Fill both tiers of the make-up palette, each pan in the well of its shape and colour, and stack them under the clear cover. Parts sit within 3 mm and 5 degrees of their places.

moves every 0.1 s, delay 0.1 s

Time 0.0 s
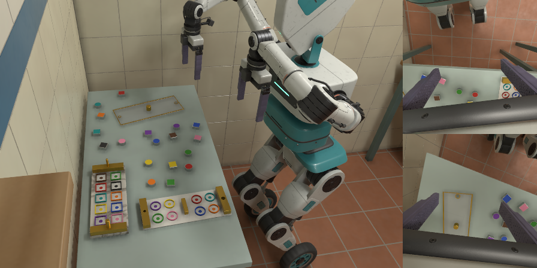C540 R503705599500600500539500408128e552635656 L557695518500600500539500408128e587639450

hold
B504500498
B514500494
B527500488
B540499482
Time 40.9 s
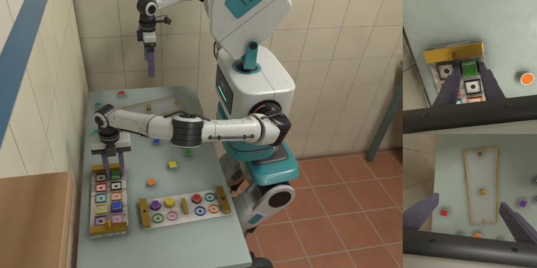C540 R459705602500600500522500402128e517635650 L438747482500600500598500518038e501662446

L502486503500499500500
L509482514499495500500
L516482527497491499506
L522488536496489499500
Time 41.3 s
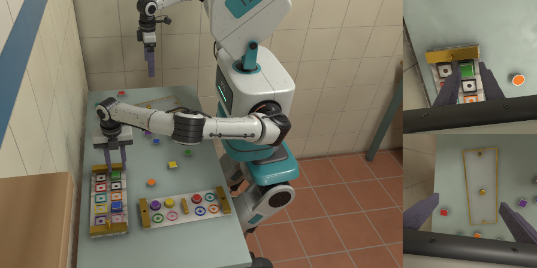C540 R459705602500600500522500402128e517635650 L441740488501600498597500525038e501657448

L524496540496487499500e497483523
L525500541496486498500
L526502542497486498500
L526503542497486498500
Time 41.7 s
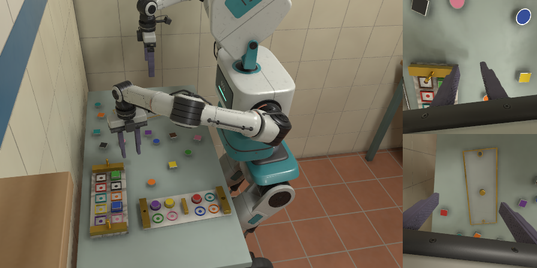C540 R459705602500600500522500402128e517634650 L453739506504600492590500544044e500651459

L526503542497486498500
L526503542497487497500
L524504540497488497500
L521504534498489498500
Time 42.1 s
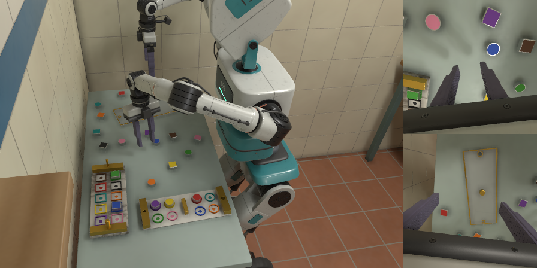C540 R459705602500600500522500402128e517634650 L465741524509599488579500561044e498650473

L517504526498491498500
L511503517499494499500
L506503511500497499500
L502502505
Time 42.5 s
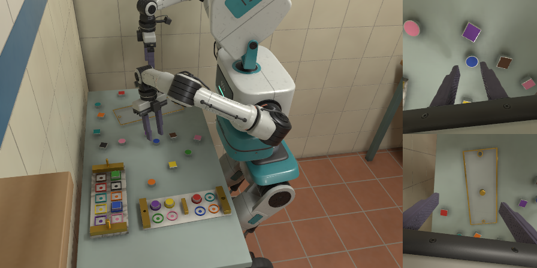C540 R459705602500600500522500402128e517634650 L470742532512598487573500569044e498651480

hold
hold
L500509500
L500518500
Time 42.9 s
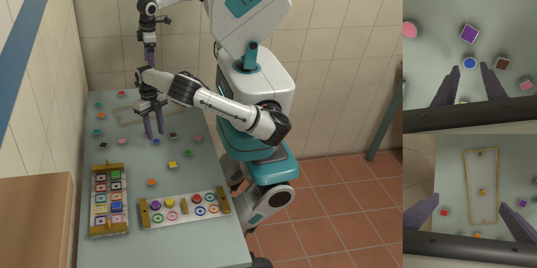C540 R459705602500600500522500402128e517634650 L470744532512598487573500569044e498652480

L500518500
L500513500e499503503
L500507500
hold
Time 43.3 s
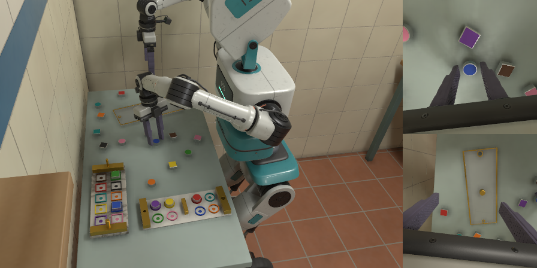C540 R459705602500600500522500402128e517634650 L470750533512598487573500569044e497654481

hold
L500500500500499500480
hold
hold
L500501500
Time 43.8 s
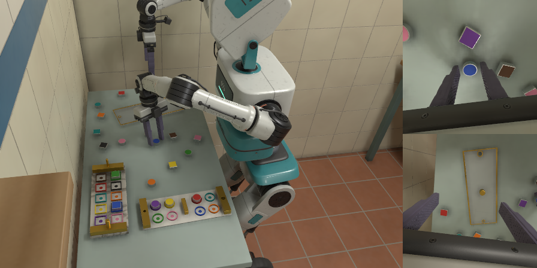C540 R459705602500600500522500402128e517634650 L470750533512598487572500569044e497654481

hold
hold
L500500500500500500492
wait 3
L501494498
